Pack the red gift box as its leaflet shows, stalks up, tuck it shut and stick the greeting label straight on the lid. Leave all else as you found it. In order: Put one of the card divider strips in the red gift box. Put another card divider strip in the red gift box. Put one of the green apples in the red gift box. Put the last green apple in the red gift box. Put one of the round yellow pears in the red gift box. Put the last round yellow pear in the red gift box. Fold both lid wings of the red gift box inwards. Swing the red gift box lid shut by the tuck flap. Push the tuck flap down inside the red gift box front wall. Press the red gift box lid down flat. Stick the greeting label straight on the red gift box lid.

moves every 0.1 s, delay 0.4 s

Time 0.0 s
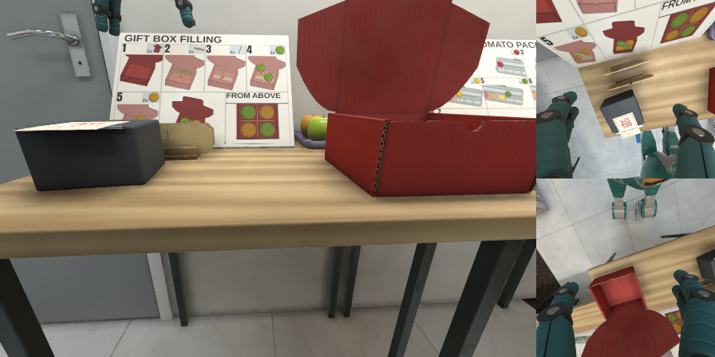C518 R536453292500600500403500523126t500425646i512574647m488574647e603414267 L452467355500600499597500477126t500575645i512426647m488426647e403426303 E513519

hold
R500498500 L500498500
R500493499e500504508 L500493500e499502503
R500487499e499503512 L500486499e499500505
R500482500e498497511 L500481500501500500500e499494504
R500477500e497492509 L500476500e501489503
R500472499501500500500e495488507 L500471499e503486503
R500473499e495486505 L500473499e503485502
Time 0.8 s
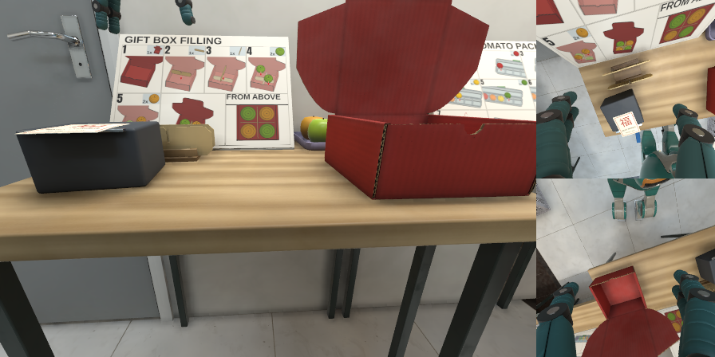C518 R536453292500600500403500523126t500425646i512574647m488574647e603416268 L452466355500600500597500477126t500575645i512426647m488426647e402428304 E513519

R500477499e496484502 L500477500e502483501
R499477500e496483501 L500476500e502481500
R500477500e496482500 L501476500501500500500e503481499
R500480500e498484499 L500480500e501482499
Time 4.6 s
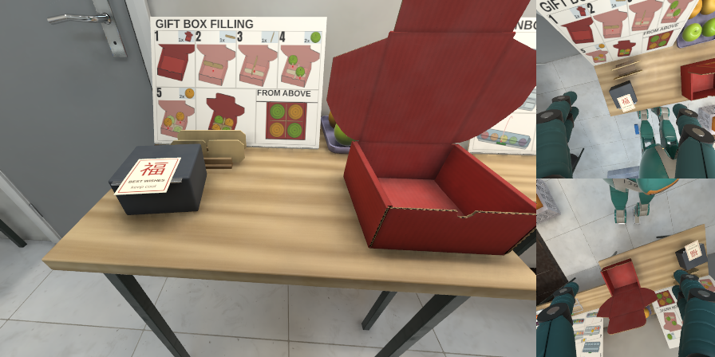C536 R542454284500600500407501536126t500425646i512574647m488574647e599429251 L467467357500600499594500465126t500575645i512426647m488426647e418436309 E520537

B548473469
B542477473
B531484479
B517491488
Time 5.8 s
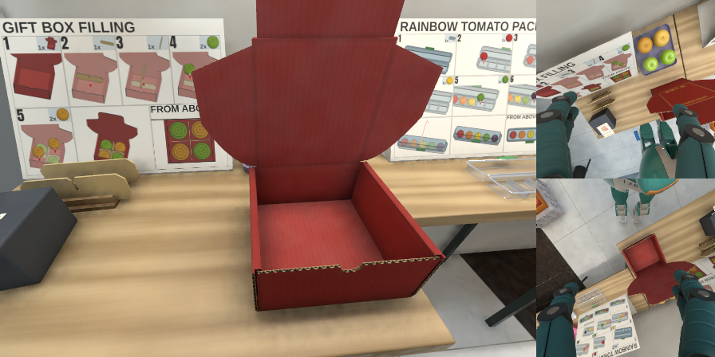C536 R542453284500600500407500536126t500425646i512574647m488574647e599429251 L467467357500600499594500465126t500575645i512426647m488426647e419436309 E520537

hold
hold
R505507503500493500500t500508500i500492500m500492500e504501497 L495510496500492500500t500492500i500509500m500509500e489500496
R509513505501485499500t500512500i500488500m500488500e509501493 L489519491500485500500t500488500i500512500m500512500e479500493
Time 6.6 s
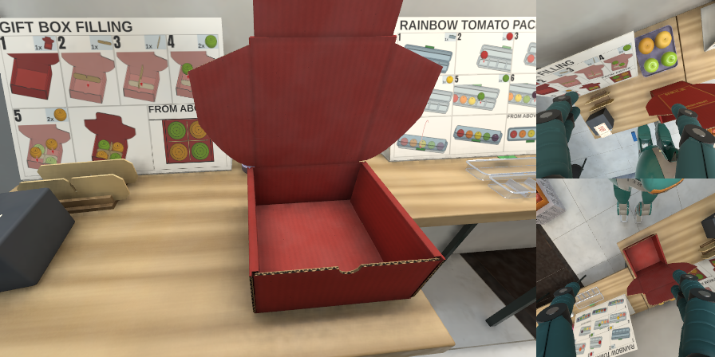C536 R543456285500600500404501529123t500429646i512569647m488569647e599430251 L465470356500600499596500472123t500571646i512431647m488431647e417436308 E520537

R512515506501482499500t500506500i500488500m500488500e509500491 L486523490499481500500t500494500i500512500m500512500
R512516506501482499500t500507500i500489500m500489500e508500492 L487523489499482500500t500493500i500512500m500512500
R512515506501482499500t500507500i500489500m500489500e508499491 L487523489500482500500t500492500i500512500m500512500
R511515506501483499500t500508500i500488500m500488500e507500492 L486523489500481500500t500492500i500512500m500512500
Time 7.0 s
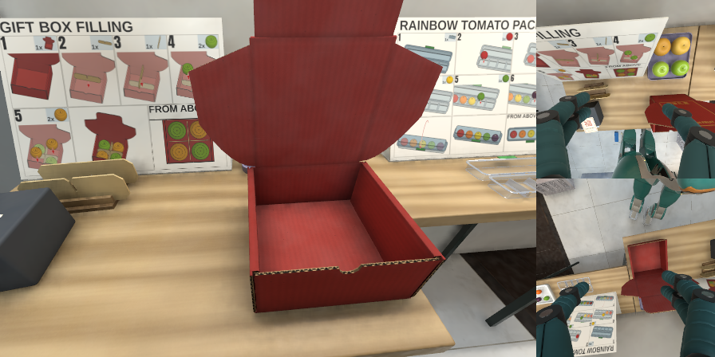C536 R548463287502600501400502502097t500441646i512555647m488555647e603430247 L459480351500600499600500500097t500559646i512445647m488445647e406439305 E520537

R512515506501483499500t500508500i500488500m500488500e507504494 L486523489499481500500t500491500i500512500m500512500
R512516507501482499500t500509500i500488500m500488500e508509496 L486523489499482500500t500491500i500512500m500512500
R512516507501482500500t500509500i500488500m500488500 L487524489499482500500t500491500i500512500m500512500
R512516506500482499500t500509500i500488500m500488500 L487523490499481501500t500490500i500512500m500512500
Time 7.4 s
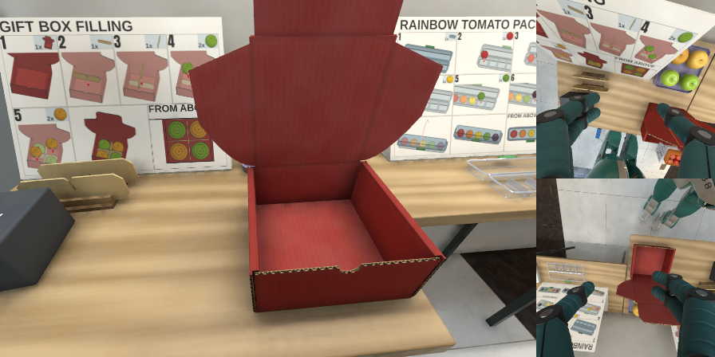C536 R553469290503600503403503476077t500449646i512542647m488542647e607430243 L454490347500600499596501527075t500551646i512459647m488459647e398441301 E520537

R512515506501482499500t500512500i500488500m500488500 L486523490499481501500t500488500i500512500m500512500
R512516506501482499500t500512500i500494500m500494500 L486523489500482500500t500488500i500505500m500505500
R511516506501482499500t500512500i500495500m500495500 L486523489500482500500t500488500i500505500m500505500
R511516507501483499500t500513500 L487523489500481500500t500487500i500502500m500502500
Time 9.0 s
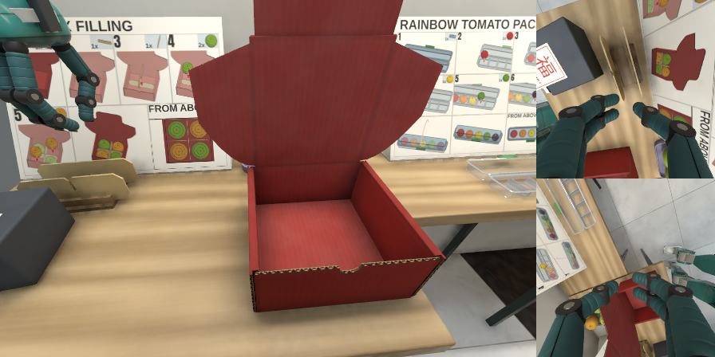C536 R574496301501600508475508403019t500481645i512517646m488517646e618447237 L430530329500600496517504599019t500519645i512483646m488483646e378447285 E520537

R507509503501490500500 L493512494500490501500
R503504502500495500500 L497506497
R501501501 L499502499500499500500
hold
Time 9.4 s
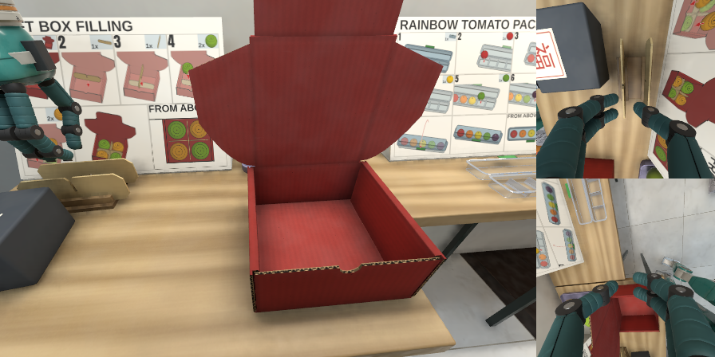C536 R579503303500600510500510400020t500481646i512518647m488518647e619451236 L425539325501600496490504599020t500519646i512482646m488482646e375448281 E520537

hold
L497509499
L494517498
L494520498
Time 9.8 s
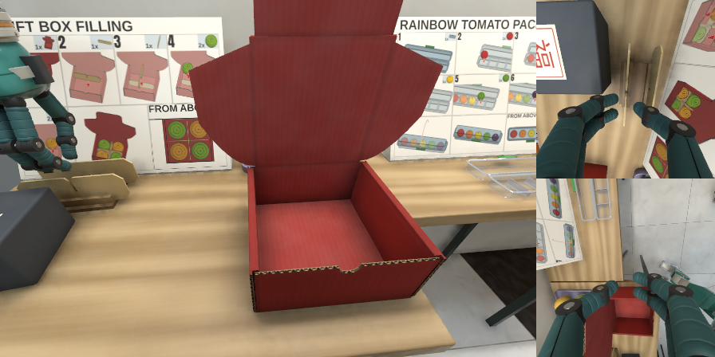C536 R580505304499600510507510401020t500481646i512518647m488518647e620453236 L423542323500600496484504599020t500519646i512482646m488482646e375448281 E520537

L497517499500501499500
L499516499
L500517499500500500500
L500518499
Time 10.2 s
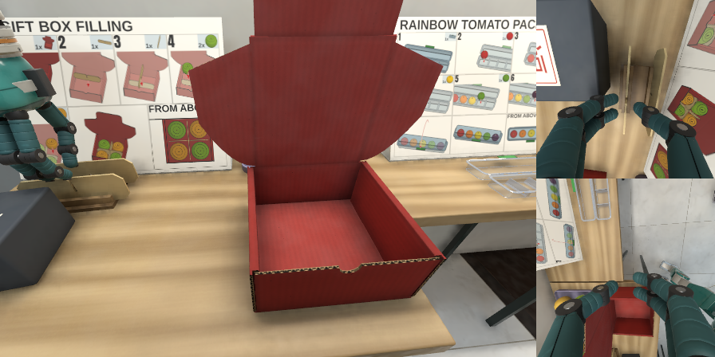C536 R580505304499600510507510401020t500481646i512518647m488518647e620453236 L421547323500600496484504599020t500519646i512482646m488482646e375450281 E520537

hold
Li500500502
Li500501502
L500515498i500501503
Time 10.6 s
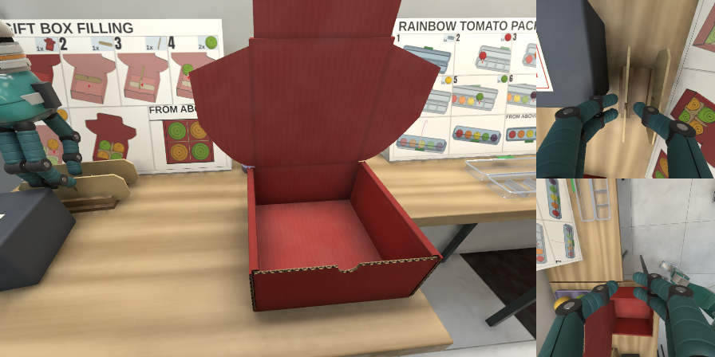C536 R580505304499600510507510401020t500481646i512518647m488518647e619453236 L421550323500600494484506599020t500519646i512482645m488482646e375452283 E520537

L500509498
L500502499i500501503
L500497499
L501493500
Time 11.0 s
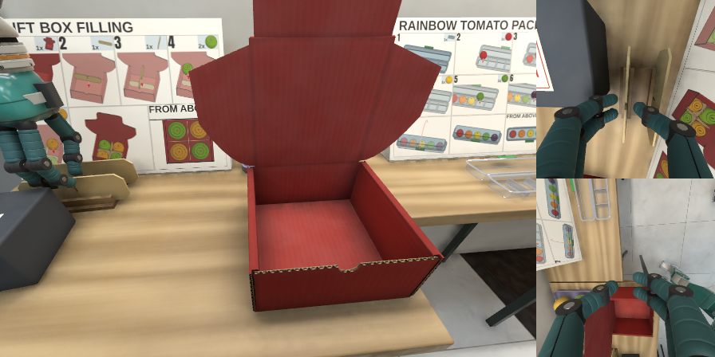C536 R580505304499600510507510401020t500481646i512518647m488518647e620453236 L421549323500600492485508599020t500519646i512481645m488482646e376452284 E520537

L507492501
L513494502i500500499
L517499503i500500498
L516503503i500499498
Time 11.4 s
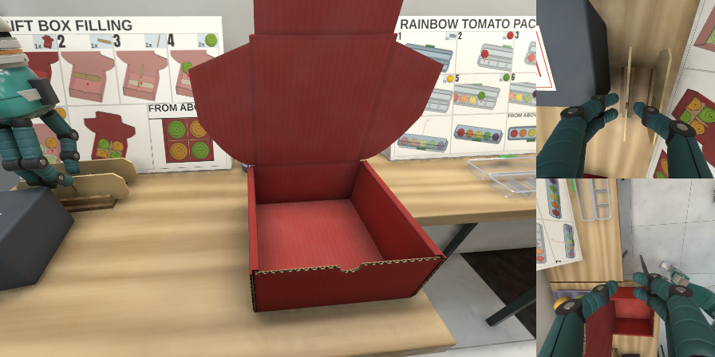C536 R580505304499600510507510401020t500481646i512518647m488518647e620452236 L421548322501600494485506599020t500519646i512482648m488482646e375451282 E520537

L510509502i500499499
L504513500
L501513499
L500511500
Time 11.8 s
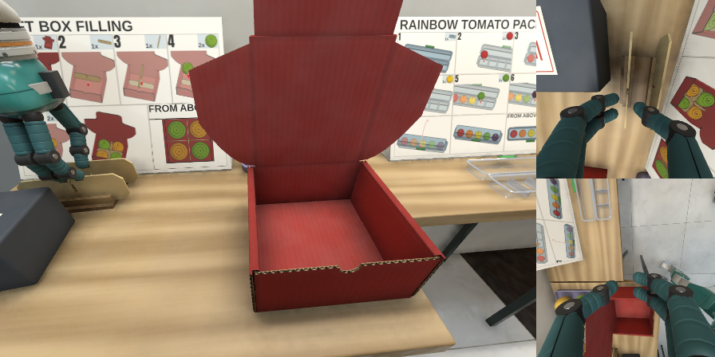C536 R580504304499600510507510401020t500481646i512518647m488518647e620452236 L427547324501600496484504599019t500519646i512483647m488482646e376451283 E520537

L500508500
L500506500
L499504500
hold
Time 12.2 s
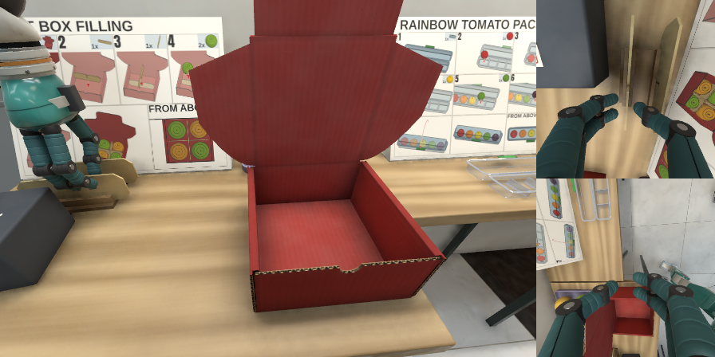C536 R580504304499600510507510401020t500481646i512518647m488518647e620452236 L429551324501600496484504599020t500519646i512482647m488482646e378454286 E520537

hold
hold
Lt500494500i500505500m500505500
hold
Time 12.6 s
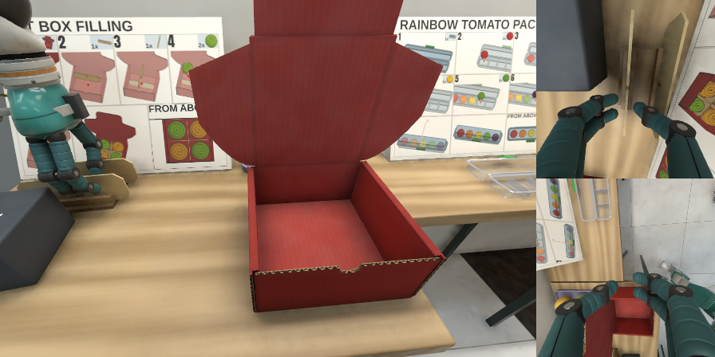C536 R580505304499600510507510401020t500481646i512518647m488518647e620452236 L428554324501600496484504599020t500519646i512482647m488482646e378456287 E520537

Lt500494500i500505500
Lt500494500i500505500m500505500
Lt500494500i500505500m500505500
Lt500494500i500505500m500505500
Lt500494500i500505500m500505500
Lt500499500i500506500m500505500
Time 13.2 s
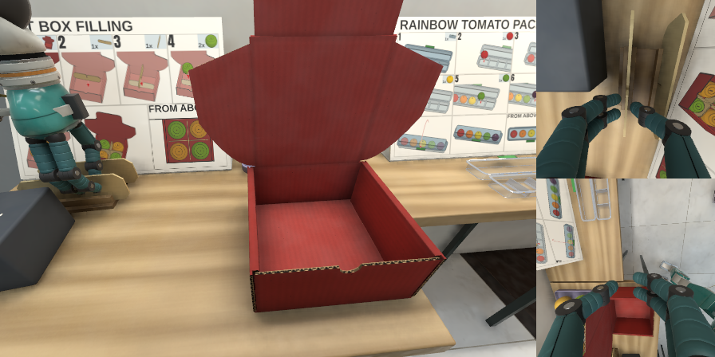C536 R580505304499600510507510401020t500481646i512518647m488518647e620452236 L428553324501600496484504599010t500514646i512486647m488486647e378456287 E520537

Lt500496498i500503499m500503499
Lt500491495i500506497m500506497
Lt500486492i500508495m500508495
Lt500486493i500509495m500509495
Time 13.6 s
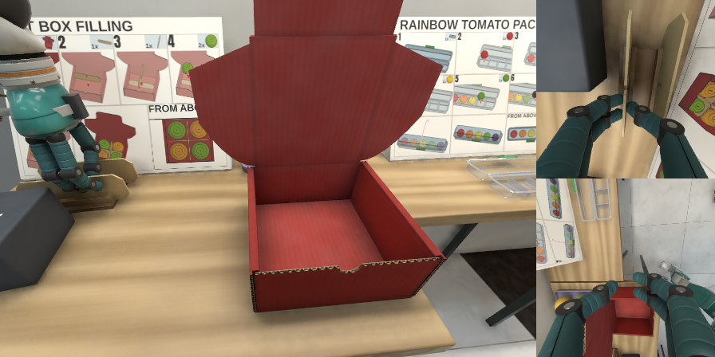C536 R580505304499600510507510401020t500481646i512518647m488518647e620452236 L428553324501600496484504599001t500508646i512491647m488491647e378456287 E520537

L500496500i500510496m500510496
L500488500i500510496
L500481500
L500477500
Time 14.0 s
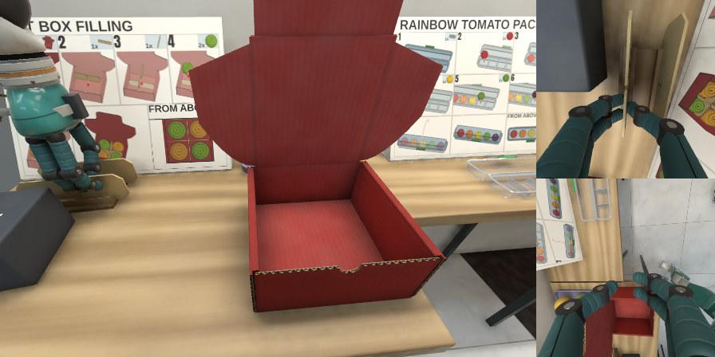C536 R580505304499600510507510401020t500481646i512518647m488518647e620452236 L428553324501600496484504599000t500508645i512492647m488492647e378456287 E520537

L502470499
L506459497
L516461489
L531475479500501500500e506492505
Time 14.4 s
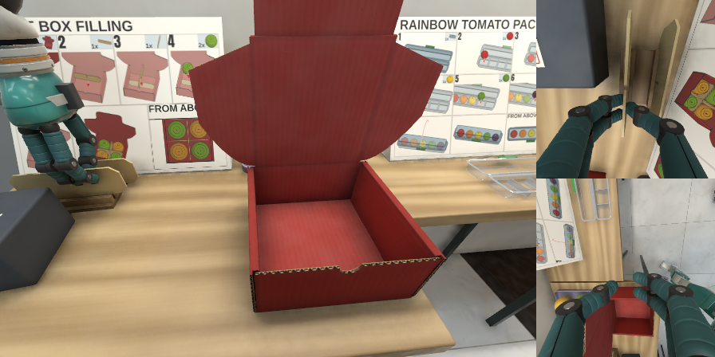C536 R580505304499600510507510401020t500481646i512518647m488518647e620452236 L428549324501600496484504599000t500507645i512492647m488492646e378454286 E520537

Re500504500 L542488472499502500500
L546495469499502500500
L547499468
L547499469500502500500
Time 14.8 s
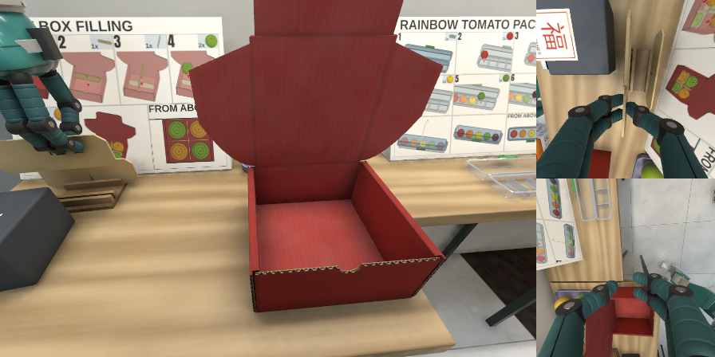C536 R580505304499600510507510401020t500481646i512518647m488518647e620452236 L432534322501600496484504599000t500507645i512492647m488492646e376448282 E520537

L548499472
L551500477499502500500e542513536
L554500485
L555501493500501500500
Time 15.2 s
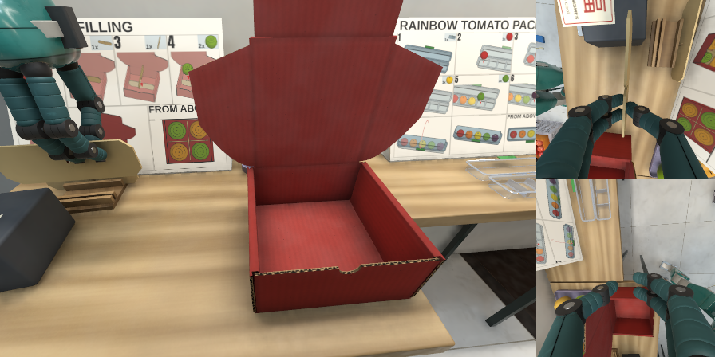C536 R580505304499600510507510401020t500481646i512518647m488518647e620454236 L451531309501600496486504599000t500507645i512492647m488492646e382450290 E520537

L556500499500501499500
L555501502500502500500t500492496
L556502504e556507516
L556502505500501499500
